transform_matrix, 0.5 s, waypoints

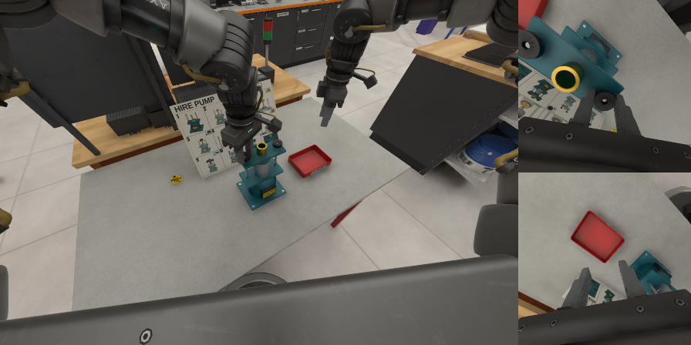R 593 -279 259, 0 0 -100, -97 26 0, 44. L 478 -6 229, 0 0 -100, -77 64 0, 31. Base. Head -6 53. Camera 125 -8 607, 60 -7 -79, -11 -99 0
right matrix: -0.256 -0.967 0.000 0.593 -0.967 0.256 -0.004 -0.279 0.004 -0.001 -1.000 0.259; gripper: 0.044
left matrix: -0.644 -0.765 0.002 0.478 -0.765 0.644 0.001 -0.006 -0.002 -0.001 -1.000 0.229; gripper: 0.031
base: 0.000 0.000 0.000
head: -0.111 0.918

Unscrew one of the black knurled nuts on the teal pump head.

left matrix: 0.426 -0.905 -0.001 0.478 -0.905 -0.426 0.003 -0.006 -0.003 -0.001 -1.000 0.230; gripper: 0.019
